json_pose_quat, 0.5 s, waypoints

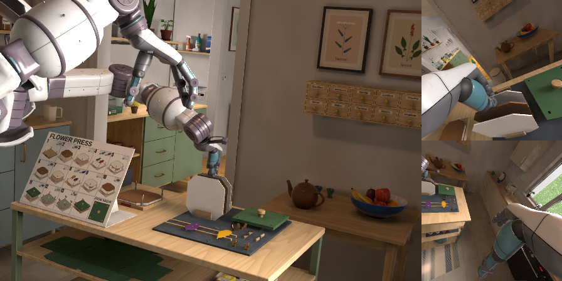R 393 -514 532, 1 -1 -100, 100 0 1, 119, tips 21 -14 152, 30 130 154, 6 130 155. L 795 147 165, 10 9 -99, -59 -80 -13, 0, tips 22 -50 153, 25 -68 155, 8 -55 90. Base. Camera 69 -1783 687, 34 92 -18, 94 -33 8
{"right": {"position": [0.393, -0.514, 0.532], "rotation": [0.007, 0.707, 0.707, 0.000], "gripper": 0.119, "thumb": [0.021, -0.014, 0.152], "index": [0.030, 0.130, 0.154], "middle": [0.006, 0.130, 0.155]}, "left": {"position": [0.795, 0.147, 0.165], "rotation": [0.059, -0.948, 0.311, -0.034], "gripper": 0.000, "thumb": [0.022, -0.050, 0.153], "index": [0.025, -0.068, 0.155], "middle": [0.008, -0.055, 0.090]}, "base": [0.000, 0.000, 0.000]}

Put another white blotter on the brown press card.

{"left": {"position": [0.795, 0.147, 0.220], "thumb": [0.023, -0.058, 0.150], "index": [0.025, -0.060, 0.152], "middle": [0.009, -0.055, 0.082]}}
